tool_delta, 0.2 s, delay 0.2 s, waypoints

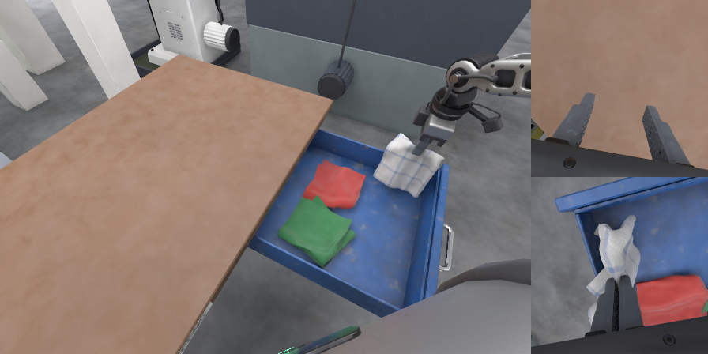R 383 447 437, 3 100 5, -48 6 -88, 3. L -387 300 121, 0 100 0, -33 0 95, 56. Base. Head -19 52. Camera 1331, 0 79 61, 100 0 0

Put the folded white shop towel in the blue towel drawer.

R500561548506500500498 L500500500501501499500 B500500500 E500500
